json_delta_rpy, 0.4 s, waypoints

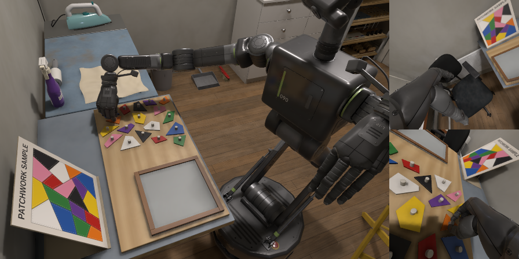R 542 -505 34, 0 0 -100, 64 77 0, 1, tips 15 35 124, 16 58 126, 6 44 73, -10 40 65, -21 39 59. L 389 280 397, 0 0 -100, -100 0 0, 96, tips 15 12 123, 21 -106 124, 4 -106 125, -13 -107 122, -28 -104 102. Camera 810 354 819, -45 -55 -71, -80 60 5

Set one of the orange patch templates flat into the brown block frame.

{"right": {"position": {"x": 0.1, "y": 0.1, "z": 3.6}, "grip": 0.00, "thumb": {"thumb_x": 0.9, "thumb_y": 9.1, "thumb_z": -1.7}, "index": {"index_x": 1.3, "index_y": -7.6, "index_z": -2.0}, "middle": {"middle_x": 0.0, "middle_y": 0.0, "middle_z": -4.0}, "ring": {"ring_x": 0.0, "ring_y": 0.0, "ring_z": -4.1}, "little": {"little_x": 0.8, "little_y": 0.0, "little_z": -2.4}}, "left": {"position": {"x": 0.3, "y": -0.4, "z": 0.1}, "rotation": {"roll": 0.0, "pitch": -0.1, "yaw": 0.0}}}
